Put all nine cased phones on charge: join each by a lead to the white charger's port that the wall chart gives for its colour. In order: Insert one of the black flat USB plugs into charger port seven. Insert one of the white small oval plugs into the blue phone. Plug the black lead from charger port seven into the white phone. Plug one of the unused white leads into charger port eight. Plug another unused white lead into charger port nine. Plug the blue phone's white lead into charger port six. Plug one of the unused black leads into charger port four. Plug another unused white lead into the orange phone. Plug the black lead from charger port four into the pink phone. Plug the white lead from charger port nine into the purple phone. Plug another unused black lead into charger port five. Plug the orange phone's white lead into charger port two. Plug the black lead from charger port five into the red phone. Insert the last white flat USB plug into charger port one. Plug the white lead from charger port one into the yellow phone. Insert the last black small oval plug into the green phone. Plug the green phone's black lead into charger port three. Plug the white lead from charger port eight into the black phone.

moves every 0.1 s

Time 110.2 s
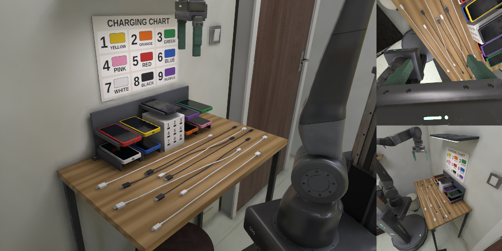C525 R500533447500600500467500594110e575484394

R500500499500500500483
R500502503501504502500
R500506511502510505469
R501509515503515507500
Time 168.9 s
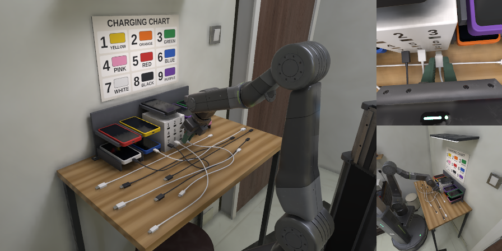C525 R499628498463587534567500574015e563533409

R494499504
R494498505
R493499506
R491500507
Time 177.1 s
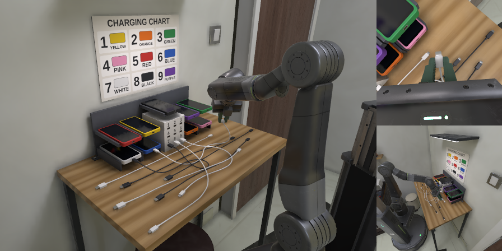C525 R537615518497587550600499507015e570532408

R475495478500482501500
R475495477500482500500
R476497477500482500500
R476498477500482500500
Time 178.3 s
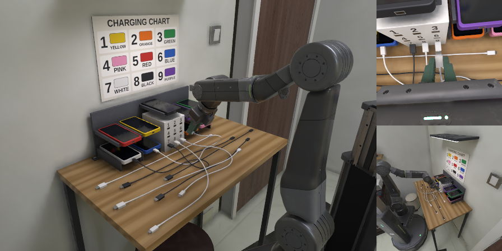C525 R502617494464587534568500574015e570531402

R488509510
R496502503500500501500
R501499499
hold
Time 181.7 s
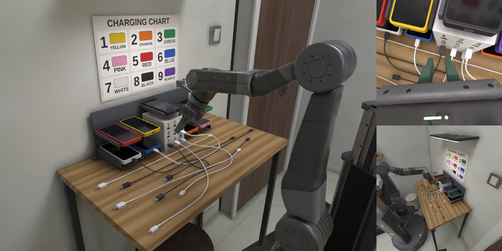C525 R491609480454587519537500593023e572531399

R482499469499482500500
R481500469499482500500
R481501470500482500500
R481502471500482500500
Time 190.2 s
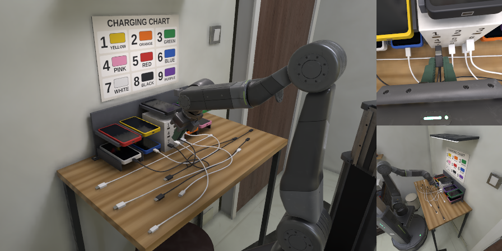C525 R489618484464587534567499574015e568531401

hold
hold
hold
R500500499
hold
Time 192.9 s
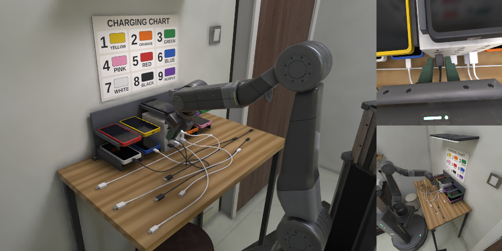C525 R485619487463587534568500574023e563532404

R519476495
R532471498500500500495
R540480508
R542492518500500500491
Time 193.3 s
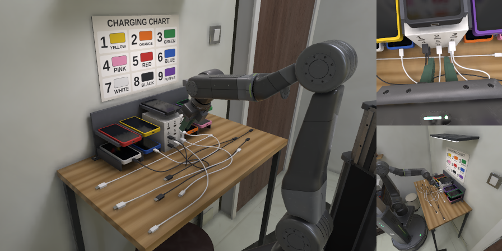C525 R499610489463586534568500574009e573531398

R541500525
R538505529500500499492
R535508533
R530513536
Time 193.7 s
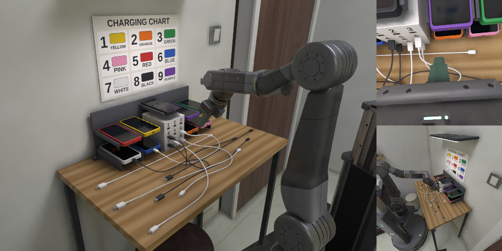C525 R515612502463587534567500574000e573531401

R525518537
R517523531
R507524521
R501519511
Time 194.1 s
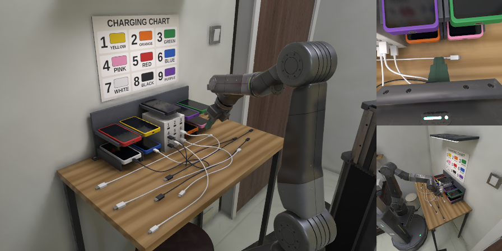C525 R521622515463587533567500574000e568533413

R499509503
hold
hold
hold
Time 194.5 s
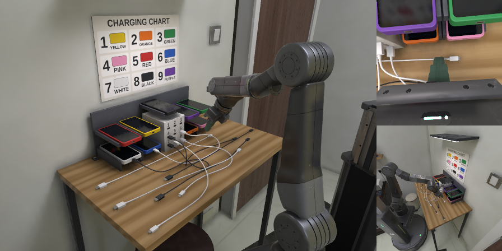C525 R521624515463587534567500574000e567533415

R491517508
R484533516
R488528512
R497511503
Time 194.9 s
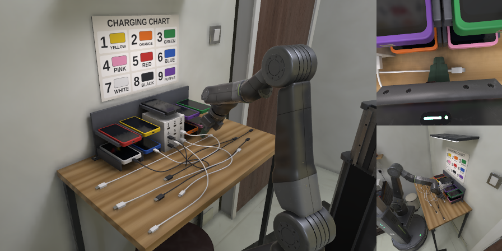C525 R516634520464587534567500574000e562536423

R502501497
R503500496
R507500493
R511499489
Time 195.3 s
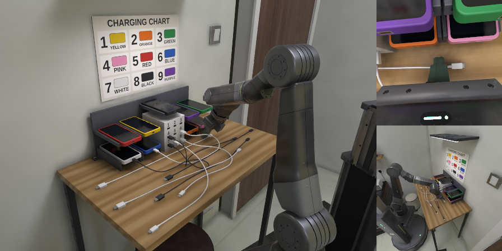C525 R519634518464587534567500574000e563536422

R512499488
R511498489500501500500
R506491494500506500500
R502485498500511500510
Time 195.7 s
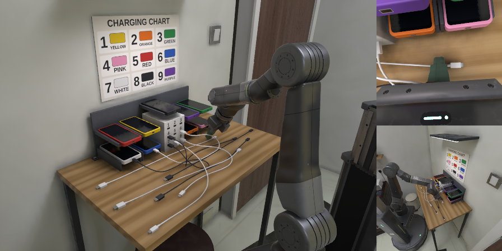C525 R522633515465587535570500571000e566534417

R501487501500515500509
R502492502500518500514
R502496502500519500500
R502496501500519500512
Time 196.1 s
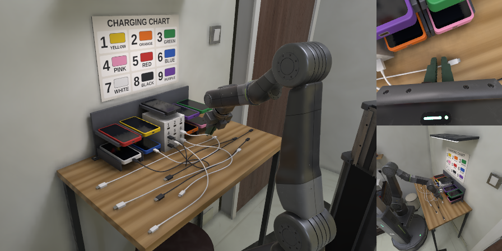C525 R523629516476587543588500548018e566533414

R503496502501519500500
R504496502501519500505
R504497502500519500500
R504496502500519500500
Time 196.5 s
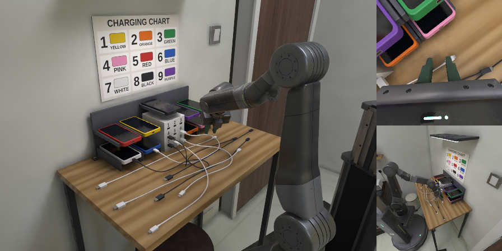C525 R525627517488587548597500525025e564533414

R504496502500518500500
R504497501500518500500
R504497501501519500500
R505497501501519500500
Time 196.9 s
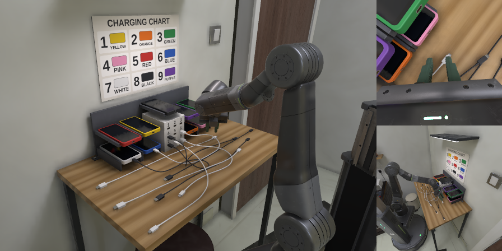C525 R527626518504586550600500493025e562534415

R505497502500519500500
R505497502500519500500
R504497501500519500500
R504496501500519500500
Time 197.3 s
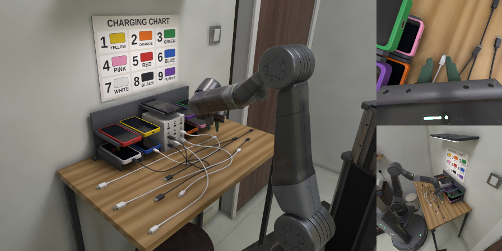C525 R529625519518587547594500465025e559535418

R505497501500518500500
R505497501501517500500
R503498500500511500500
hold
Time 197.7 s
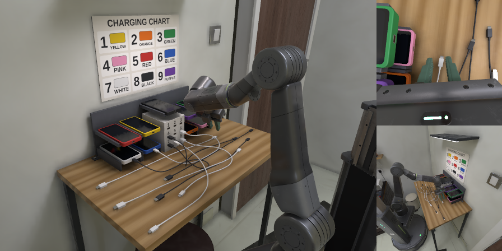C525 R530624519527587542585500447025e556537421

hold
hold
hold
R500516498
R500530498
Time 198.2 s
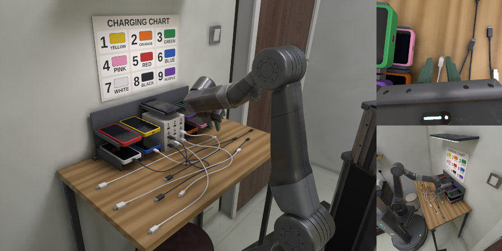C525 R530626519527587542585500447025e555537422

R500526499
R500514499
R500506499
hold
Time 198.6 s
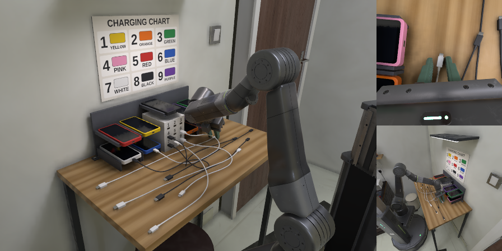C525 R530634519527587542585500447025e553539425

hold
R500501499500500500475
hold
hold
hold
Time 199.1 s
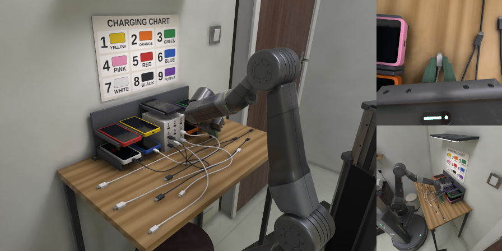C525 R530634519527587543585500447013e553539424

R501501499
hold
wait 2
R502491497500495500500
R504481494500489500500
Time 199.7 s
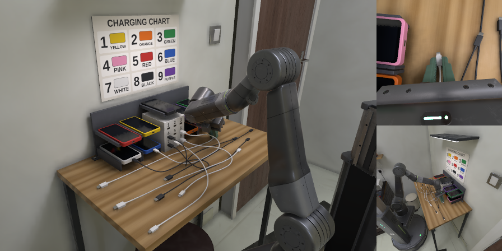C525 R530633519526587543586500449011e554538423

R504478493500485500500
R503483494500483500500
R502486494500483500500
R502486492500483500500
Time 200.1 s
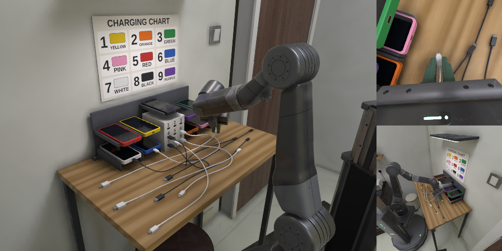C525 R531625516514587548596500472011e562534415

R502486491500482500500
R502487490500482500500
R502488489500482500500
R502489488500482500500
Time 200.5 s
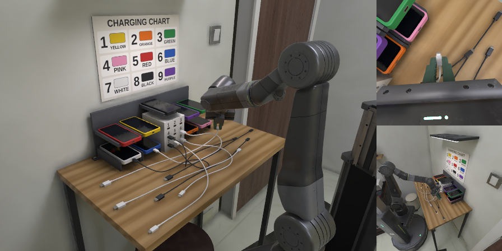C525 R532620512501587550600500499011e568532407

R501490487500483500500
R500490486500483500500
R498491486500482500500
R495493487500482500500
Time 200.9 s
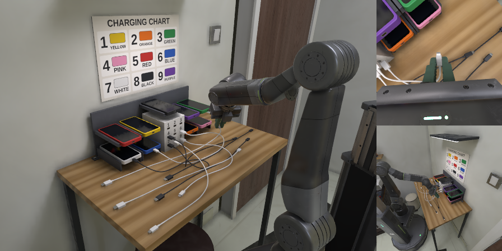C525 R532616507487586549597500526011e574531400

R490496490500482500500
R486499493500482500500
R484502497499482500500
R484504499499482500500
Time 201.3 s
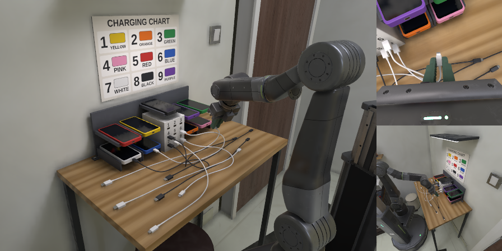C525 R527615504475587543586500551011e575531399

R484505501500482500500
R485507502500483500500
R483512505500486500500
R479518509500490500500
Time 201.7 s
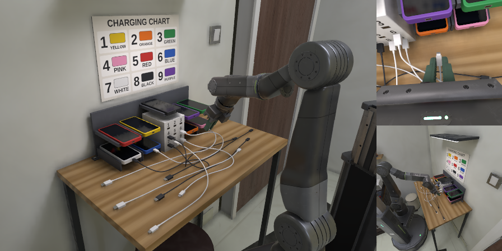C525 R520619505465587535571500570011e571531405

R478518514500494500500
R481515515
R489508510
hold
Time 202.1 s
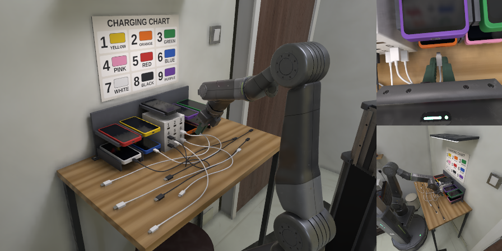C525 R512626511463587533567500574011e565533414

R500499499
hold
hold
R497500501
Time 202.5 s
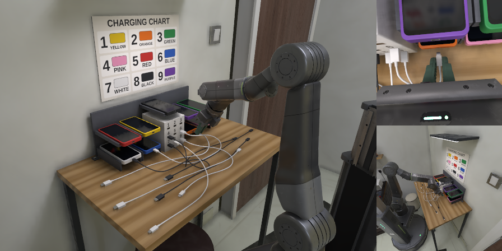C525 R512626511463587533567500574011e565533414

R495500504
R494500505
R495499504
R494499504
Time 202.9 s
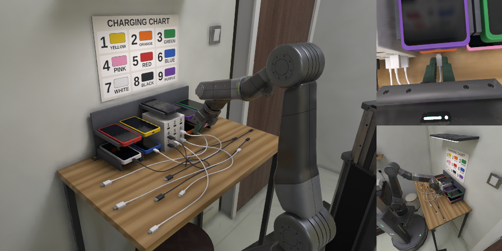C525 R510626513464587533567500574011e563534416

R493499505
R492499506
R491500507
hold
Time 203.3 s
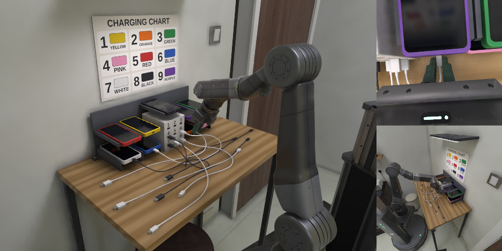C525 R509626514465588532567500574011e562535418

hold
R497499502
R501499498
hold
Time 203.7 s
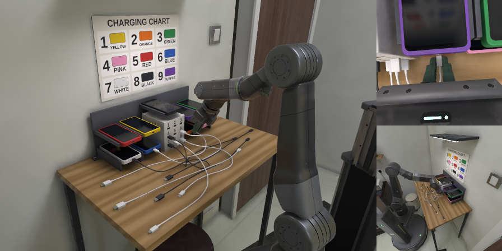C525 R509626514464587533567500574011e562535417

R501499498
hold
hold
R500499498501500500510
R500499499501500500508
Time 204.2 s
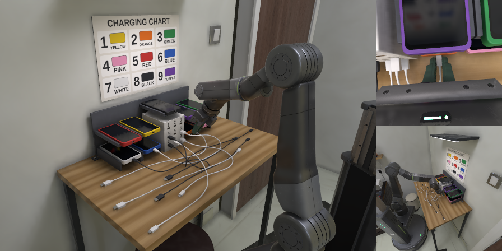C525 R509626514463587534567499574011e563534417

hold
R501499499
R504493497500503500500
R510483493500507500500
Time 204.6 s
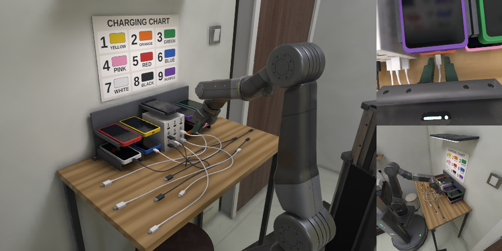C525 R510624513465587535570500572019e563534416

R513479492500511500500
R513483495500516500500
R513488498500518500500
R513491500500519500500
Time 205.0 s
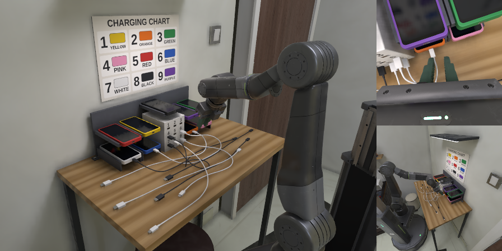C525 R516617512474587542585500553019e567532409

R515493501500519500500
R515495502500518500500
R516496502500518500500
R516498503500519500500
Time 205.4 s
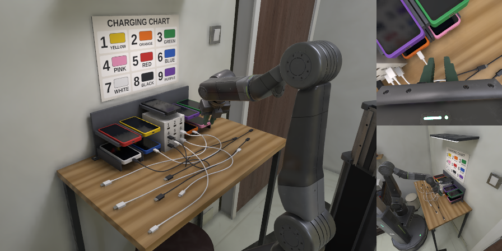C525 R522615513485587547595500531019e568532407

R517500503501519500500
R517500503501519500500
R517499502500519500500
R516500501500519500500
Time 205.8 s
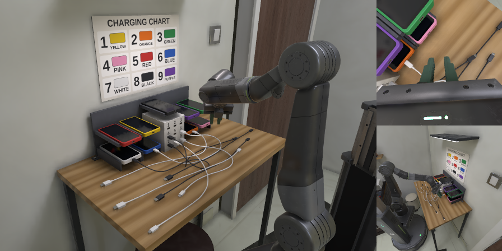C525 R530615515500587550600500499019e568532408

R516500500500519499500
R517500500500518499500
R517500499500518500503
R517500498501519500500
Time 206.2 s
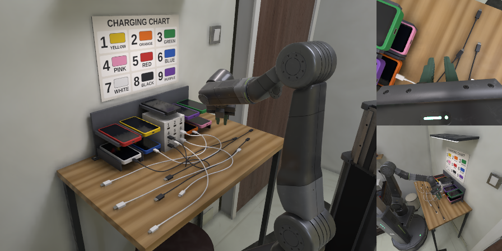C525 R537616515515587548596500471019e567532410

R517500498501519500500
R516502498500519500500
R516503498500519500503
R515504499500518500500
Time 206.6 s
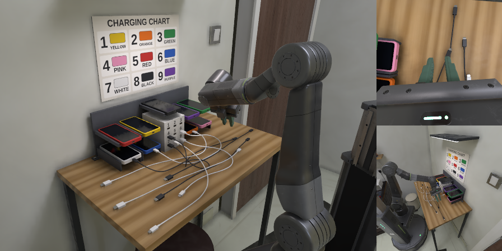C525 R544617515528587542583500445022e565533412

R515505499500518500500
R514507499500519500500
R513511500500516500500
R512515502500511499500
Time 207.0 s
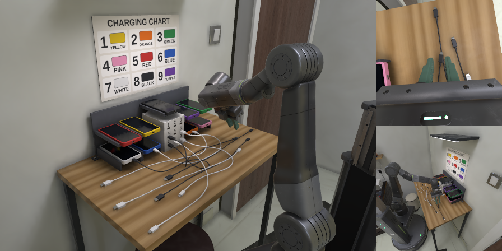C525 R550621515537587534567500426022e563534417

R509514502500507499500
R504507501
hold
hold
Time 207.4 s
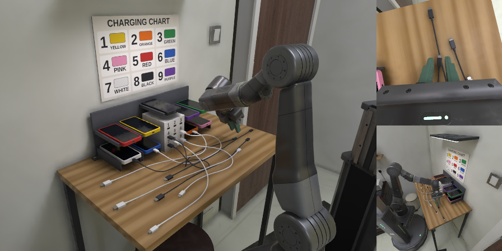C525 R552624516539586532564500423022e562535420

R500513501500507500496
R500525502500513500500
R500523502500510500500
R500512499
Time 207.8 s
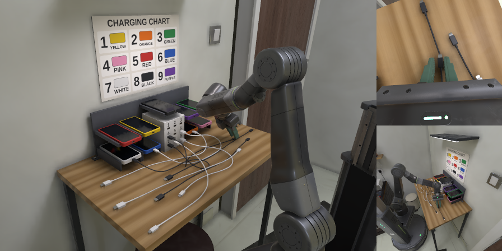C525 R552632517543586526553500415018e558538426

R500507498
R500506499
hold
hold
R500503500500500500482
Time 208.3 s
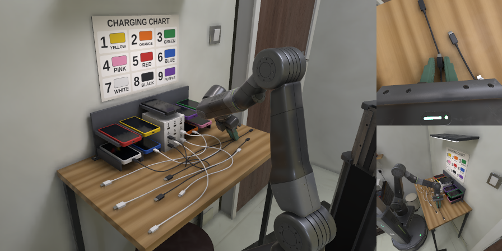C525 R552634516543586527553500415018e557538427

hold
hold
hold
hold
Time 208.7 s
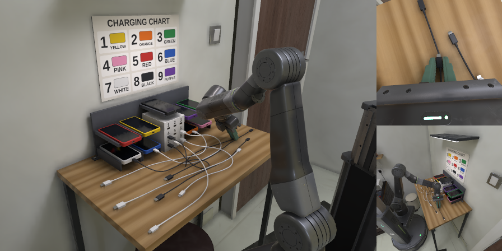C525 R552634516543586526553499415012e557538427

R500502500
hold
hold
R500502500500499501510
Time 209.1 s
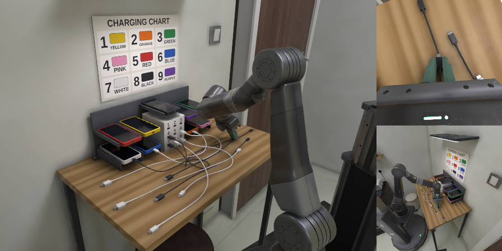C525 R552634516543586526553499415012e557538427

hold
hold
hold
R500496499
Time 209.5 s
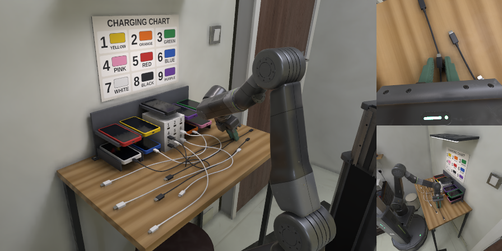C525 R552634516542587527554500416022e557538427

R500489499
R500480499
R500473499
R500477499
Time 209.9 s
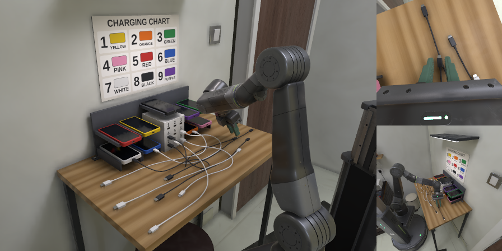C525 R552627516542587527554500416022e559537424

R500489499
hold
hold
R500515499
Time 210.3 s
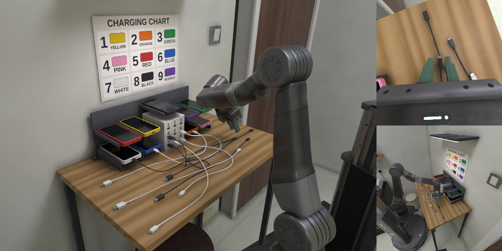C525 R552624516542587527554500416022e560537423

R500529499
R499525499
R500513499
R500504499
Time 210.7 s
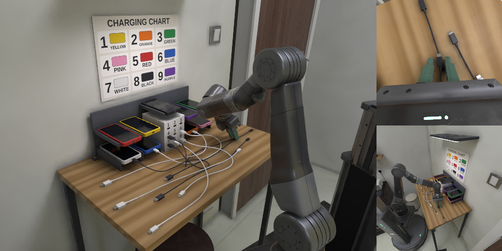C525 R552633516543587526554500416022e558538427

hold
hold
R500499499500500500478
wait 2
R500500499
hold
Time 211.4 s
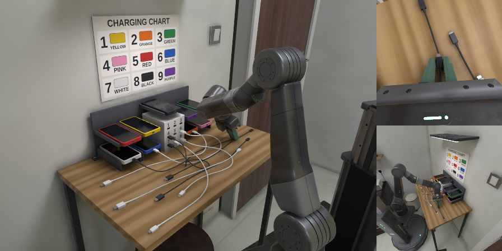C525 R552634516542587527554500416012e557538427

hold
R500498500
R499495501
R496495506
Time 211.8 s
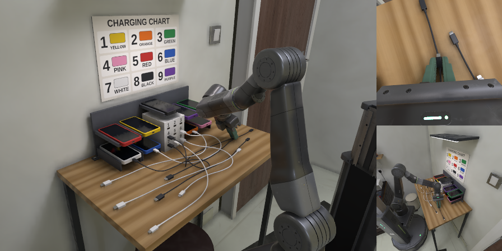C525 R552633517542587526554500416012e557538427

R491498513
R491502513
R495504507
R499502501501500500510
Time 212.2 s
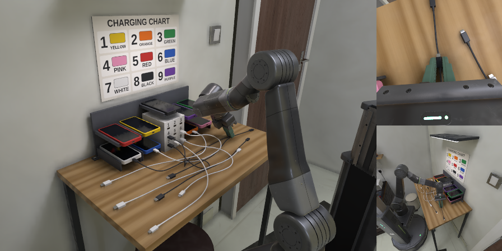C525 R549633522542587526553500415012e555540431

R500501499501500500507
hold
hold
hold
